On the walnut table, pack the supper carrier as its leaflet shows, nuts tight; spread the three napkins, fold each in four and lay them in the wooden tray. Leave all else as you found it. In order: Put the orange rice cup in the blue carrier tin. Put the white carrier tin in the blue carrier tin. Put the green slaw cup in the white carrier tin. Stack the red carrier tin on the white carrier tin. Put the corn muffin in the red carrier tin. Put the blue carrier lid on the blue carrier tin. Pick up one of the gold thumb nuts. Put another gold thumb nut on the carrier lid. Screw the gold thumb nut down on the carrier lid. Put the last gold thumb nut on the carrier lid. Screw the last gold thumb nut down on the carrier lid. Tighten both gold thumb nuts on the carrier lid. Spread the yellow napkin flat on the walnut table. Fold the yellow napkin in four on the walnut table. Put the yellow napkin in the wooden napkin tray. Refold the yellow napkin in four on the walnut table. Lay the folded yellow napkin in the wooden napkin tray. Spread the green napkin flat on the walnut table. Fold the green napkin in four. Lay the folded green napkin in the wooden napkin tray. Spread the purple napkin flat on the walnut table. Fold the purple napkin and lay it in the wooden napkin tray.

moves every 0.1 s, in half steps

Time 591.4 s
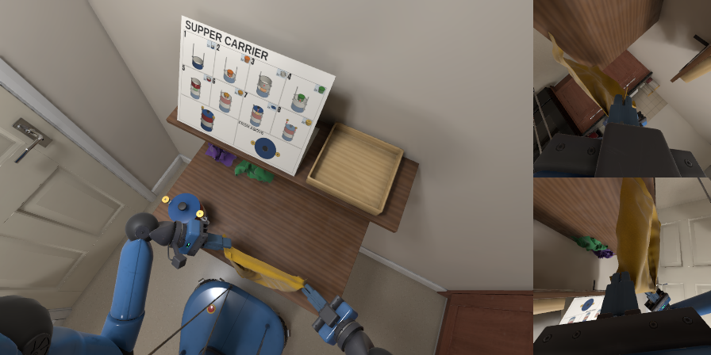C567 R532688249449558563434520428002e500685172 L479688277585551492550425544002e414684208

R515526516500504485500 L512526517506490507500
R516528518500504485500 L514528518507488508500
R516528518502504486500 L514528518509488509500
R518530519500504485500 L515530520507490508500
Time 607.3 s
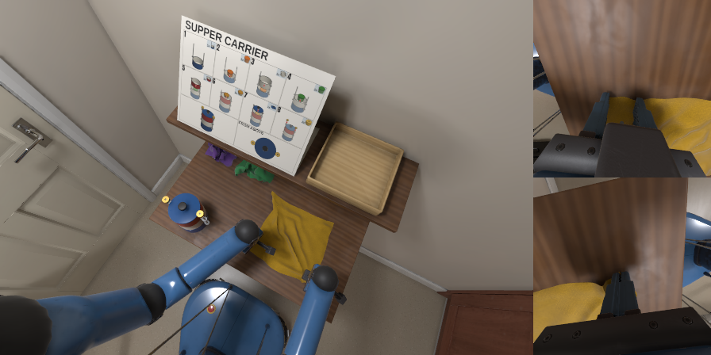C567 R547758255500600500454500411002e515687183 L491755289502600502566497575046e428686239

L496498498503498499500
hold
L500500500501498498500
hold
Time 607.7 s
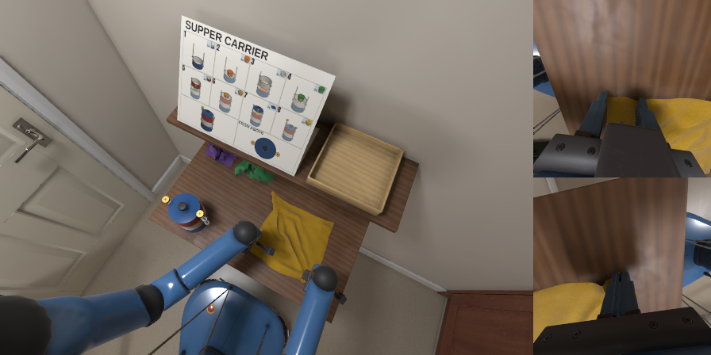C567 R547758255500600500454500411002e515687183 L491755289503600503564496576046e427686238

L500500500500500500500
L500498500
hold
hold
L501502498500498500500
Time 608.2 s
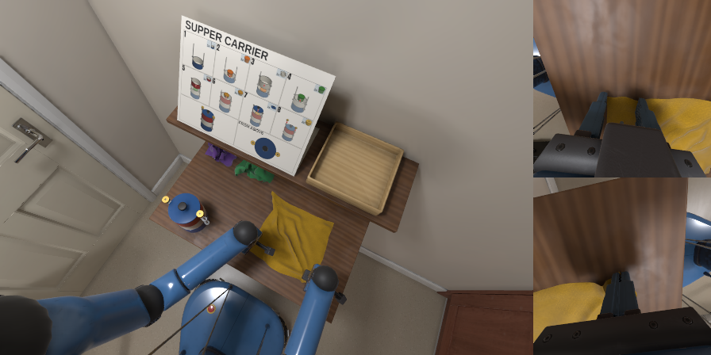C567 R547758255500600500454500411002e515687183 L491755289503600503564496576046e427686238

L502504496500494500500
L503504495500490500500
L503506495500488500497
L502508492500486500500
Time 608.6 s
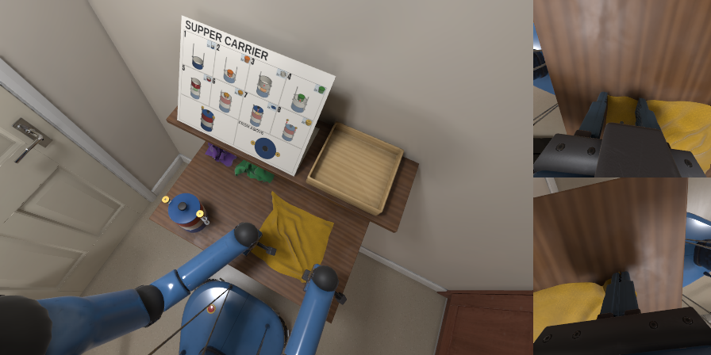C567 R547758255500600500454500411002e515687183 L491757287503600503558496581046e427686237

L503506493500486500500
L503504495500490500500
L502504496500492500500
hold
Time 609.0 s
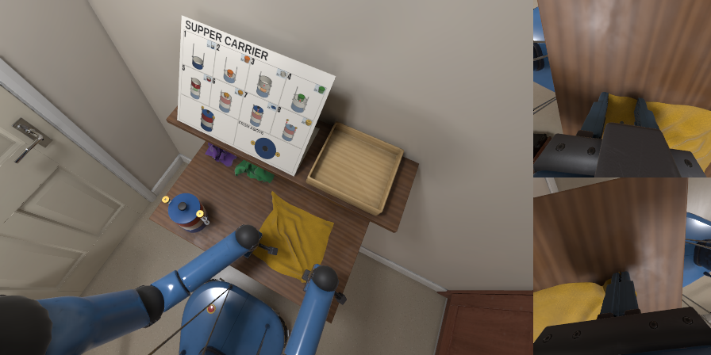C567 R547758255500600500454500411002e515687183 L492758286502600504552496585043e427686237

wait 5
L500504500
L500506500
L500510500
L501508503500500500495
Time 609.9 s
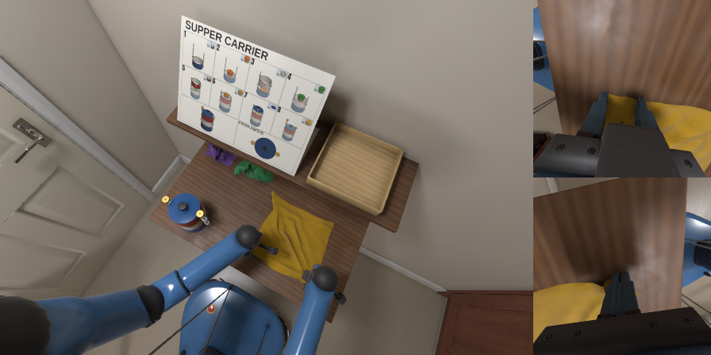C567 R547758255500600500454500411002e515687183 L492758286502600503552496585043e427686237

hold
L504508506
L503506508
L503506508501500498495
